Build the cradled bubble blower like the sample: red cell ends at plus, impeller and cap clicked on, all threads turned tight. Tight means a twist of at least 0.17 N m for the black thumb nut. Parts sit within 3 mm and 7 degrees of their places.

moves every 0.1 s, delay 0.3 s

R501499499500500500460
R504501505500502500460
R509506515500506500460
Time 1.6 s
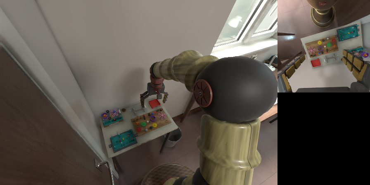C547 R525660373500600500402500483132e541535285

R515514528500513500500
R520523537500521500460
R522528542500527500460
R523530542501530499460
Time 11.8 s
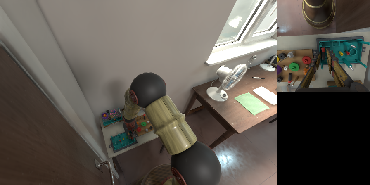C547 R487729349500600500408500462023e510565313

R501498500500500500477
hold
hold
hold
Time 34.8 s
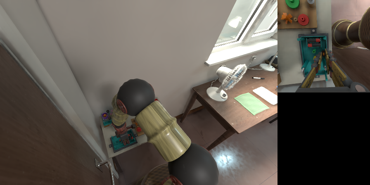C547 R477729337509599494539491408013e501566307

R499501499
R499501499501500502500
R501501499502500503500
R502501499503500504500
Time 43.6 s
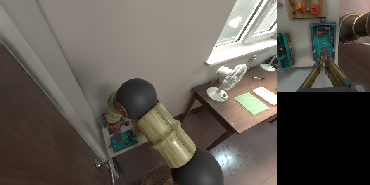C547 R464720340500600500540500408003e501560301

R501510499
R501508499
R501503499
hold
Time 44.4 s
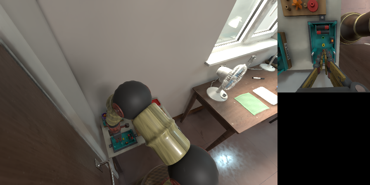C547 R464726339500600500540500408003e498565304

hold
hold
hold
hold
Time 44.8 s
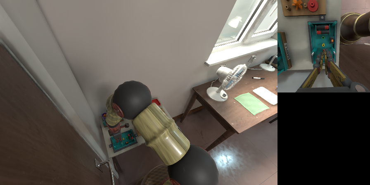C547 R464726339500600500540500408005e498565304

hold
hold
hold
hold
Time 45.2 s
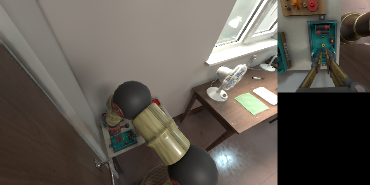C547 R464726339500600500540500408013e498565303

hold
R501486500
R501472500500500500503
R503459502
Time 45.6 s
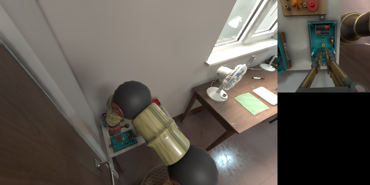C547 R464726339500600500540500408013e499565303

R507455505
R514461515
R522474526500499500500
R529488535
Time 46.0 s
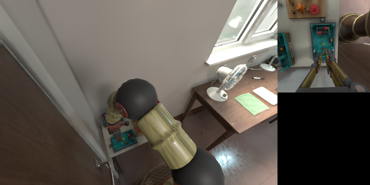C547 R464717339500600500540500408013e503558299

R532496541500498500500
R534499541500498499500
R535499541500498499500
R535498541501497499500
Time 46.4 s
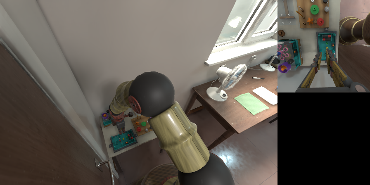C547 R472705350499600500541500409016e511553300

R535499541501497500500
R535499541
R535500541501498499500
R532504538501498499500
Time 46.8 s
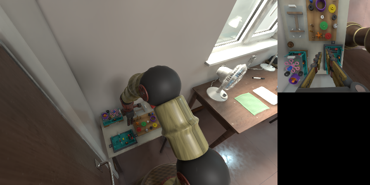C547 R485705367500600499544500410016e518555308

R528511533
R519523522
R510532510501499500500
R504531501
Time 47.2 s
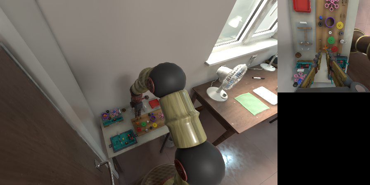C547 R500707386500600499547500412016e524561320

R501522499
R501510499
hold
hold
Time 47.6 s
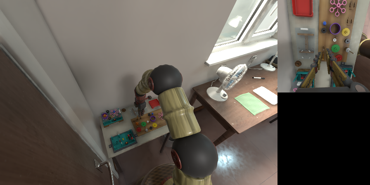C548 R504719390500600499548500412016e524569326

hold
hold
hold
R500505499
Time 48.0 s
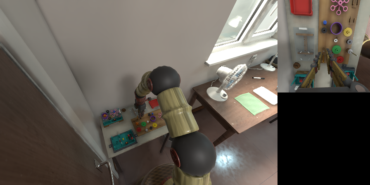C548 R504721390500600500548500412016e524569327

R501512499
R501516499
R501513500
R501510500
R501506499
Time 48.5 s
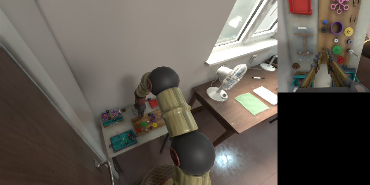C547 R504724390500600500548500412016e523573329

R501502499
hold
hold
R501498499500500500484
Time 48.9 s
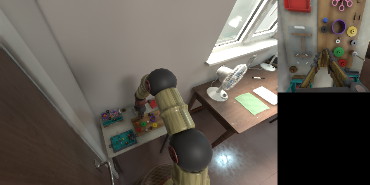C548 R504729390500600500548500412016e523575331

hold
hold
hold
hold
hold
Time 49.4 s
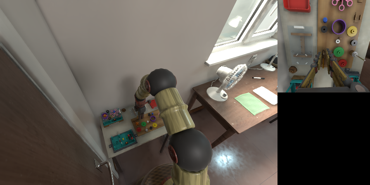C548 R504729390500600500548500412012e523575331

hold
hold
hold
hold
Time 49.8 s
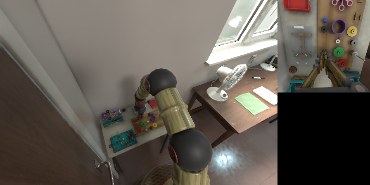C548 R504729390500600500548500412004e523575331

hold
hold
R501492500
R501483500
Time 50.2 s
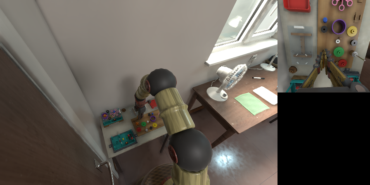C548 R504729390500600500548500412003e523575331

R501473499
R500466497
R495460491
R489459483
R482469473
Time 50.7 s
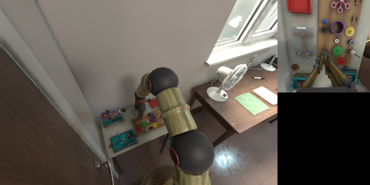C548 R504722390500600500548500412003e524569326

R476482464
R472496459
R471504458
R472510457
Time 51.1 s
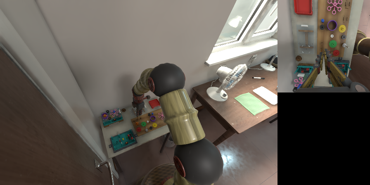C547 R499708384500600501548501412003e523560318

R472511459
R473511458
R473511458
R473510460
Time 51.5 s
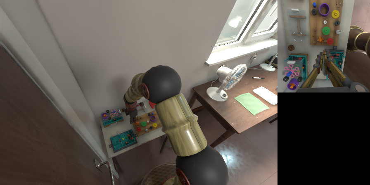C547 R487709367500600500548500412003e517557310

R476511463
R482509472
R489506482
R496502492
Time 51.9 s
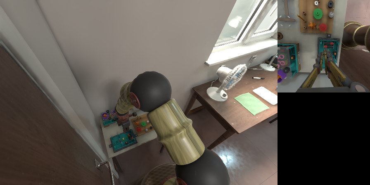C547 R476714350500600500548500412003e510557304

R500500497
hold
hold
R501501499
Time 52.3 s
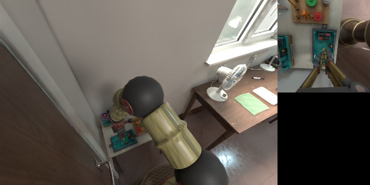C547 R470718342500600500548500412003e506558301

R501504499
R501506499
R501507500
R501509500
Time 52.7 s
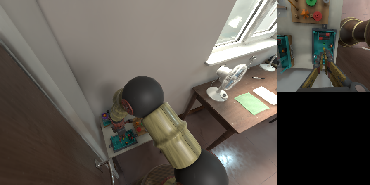C547 R470718342500600500548500412003e505559302

R501512499
R501511499
R501507499
R501502499
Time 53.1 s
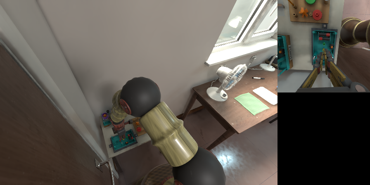C547 R470722342500600500548500412003e504561303

hold
hold
R501500499500500500510
R501500499500500500507
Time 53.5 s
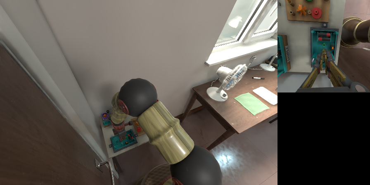C547 R470726342500600500548500412003e502564305

hold
hold
hold
hold
hold
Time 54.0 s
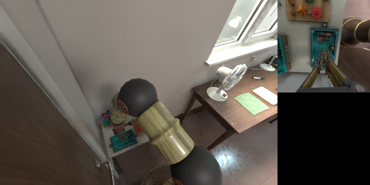C547 R470726342500600500548500412004e502564305

hold
hold
hold
hold
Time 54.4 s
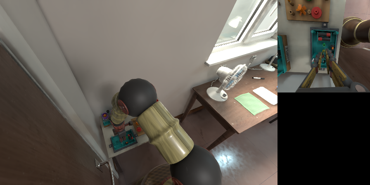C547 R470726342500600500548500412013e502564305

hold
hold
R501485499
R502471501500500500503
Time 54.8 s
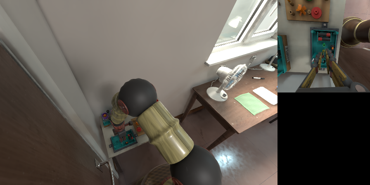C547 R470726342500600500548500412013e502564305

R505463507
R511467515
R519479530
R525491542
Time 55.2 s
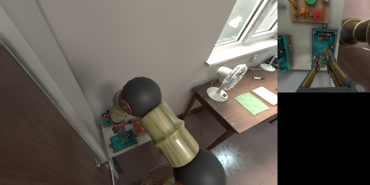C547 R471719342500600500548500412013e505560302

R529499548
R530500549
R531500548
R531499547
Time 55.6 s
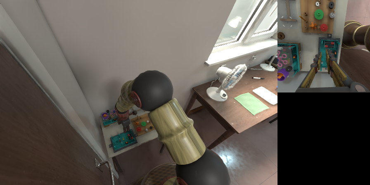C547 R478712356499600499548500412016e511557305

R529499545
R526500541
R519502529
R511503516
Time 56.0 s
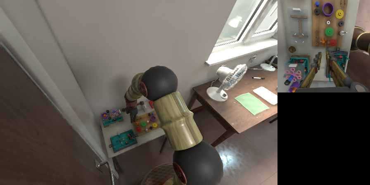C547 R492712379499600499548499412016e519562318

R505501506
hold
hold
hold
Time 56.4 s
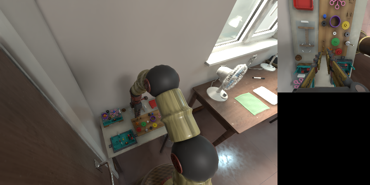C548 R497714387500600499548499412016e521565322

R500507500
R500515500
R501519499
R501518499
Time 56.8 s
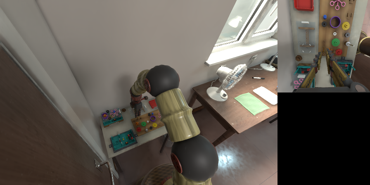C547 R497714387500600500548500412016e521565322

R501513498
R501508498
R501503499
hold
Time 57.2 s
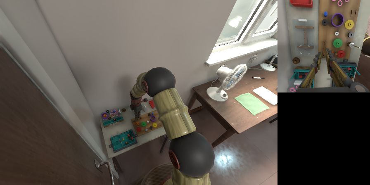C548 R497722387500600500548500412016e520570326

hold
R501498500500500500484
Re497499506
R501498499
hold
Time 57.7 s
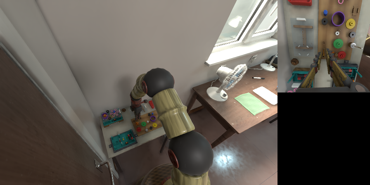C548 R497724387500600500548500412016e519571327

hold
hold
hold
hold
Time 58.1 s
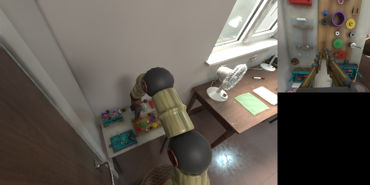C548 R497724387500600500548500412008e519571327

hold
hold
hold
hold
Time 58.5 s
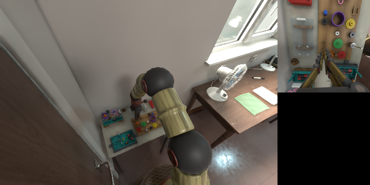C548 R497724387500600500548500412004e519571327

hold
R501491499
R501484499
R501479499
R500479496
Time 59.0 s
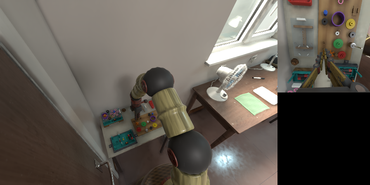C548 R497724387500600500548500412003e519570327

R494480485
R488481472
R483481462
R480481457
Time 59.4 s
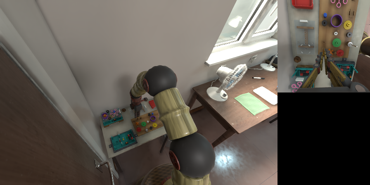C548 R497717387500600500548500412003e520566324

R480482455
R480483454
R480486454
R480491455
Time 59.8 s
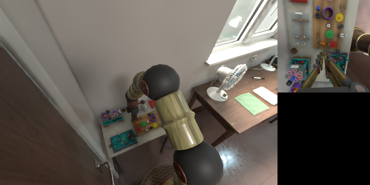C547 R490709373500600501548500412003e518558313

R482501460
R485511467
R491516479
R497516490
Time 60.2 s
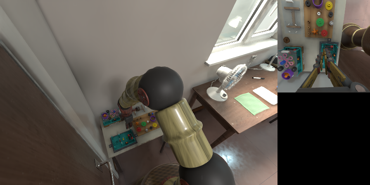C547 R480704352500600501548500412003e515551299

R501509497
hold
hold
hold
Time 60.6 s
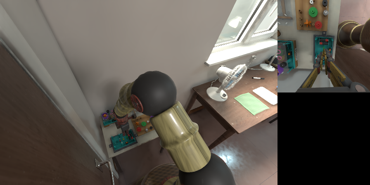C547 R477711345500600499548499412003e511554300

hold
hold
R501502500
R501505500
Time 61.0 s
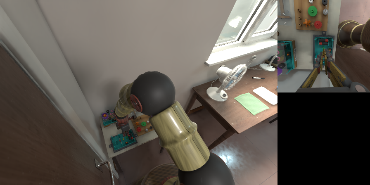C547 R477711345500600500548500412003e511554300

R501507499
R501507499
R501511499e492508510
R501515499e490511512
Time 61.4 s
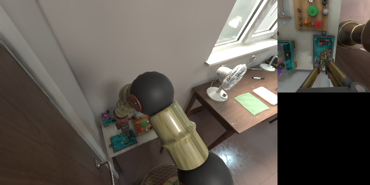C547 R476713345500600499548499412003e510555301

R501514499e491511510
R501510499e494509507
R501503499e496505504
Re497503503
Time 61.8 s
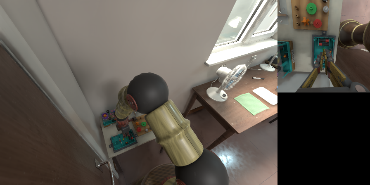C547 R476719345500600499548499412003e507559305

hold
hold
R501500499500500500510
R501500499500500500507
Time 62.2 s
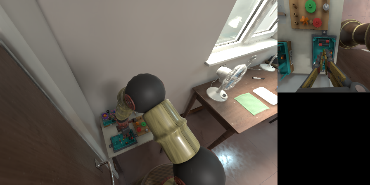C547 R476721345500600500548500412003e507560305

hold
hold
hold
hold
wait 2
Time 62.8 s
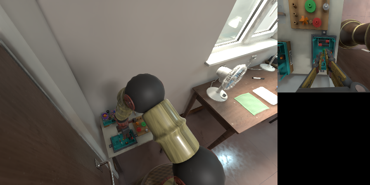C547 R476721345500600500548499412013e507560305

hold
hold
hold
hold
